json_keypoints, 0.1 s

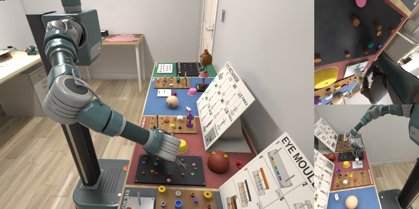R 409 -238 59, 11 97 -22, -76 -6 -65, 2, tips 18 33 107, 19 57 108, 6 44 67, -10 41 60, -21 40 54. Base. Camera 473 -872 615, -8 85 -52, 100 8 -4
{"arm": {"points": [395.1, -354.5, 85.0, 416.9, -237.5, 66.2, 400.2, -238.7, 51.9], "thumb": [18.0, 33.5, 106.6], "index": [18.9, 57.2, 107.9], "middle": [6.2, 43.6, 67.4], "ring": [-10.1, 41.1, 60.3], "little": [-21.3, 40.5, 54.2]}, "base": [0.0, 0.0, 0.000]}

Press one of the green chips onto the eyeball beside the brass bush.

{"arm": {"points": [400.0, -350.1, 71.9, 412.6, -230.4, 68.6, 398.5, -231.0, 54.3], "thumb": [18.4, 35.5, 105.2], "index": [19.3, 54.1, 106.6], "middle": [6.2, 43.7, 67.5], "ring": [-10.2, 41.3, 60.5], "little": [-20.8, 40.0, 54.4]}}
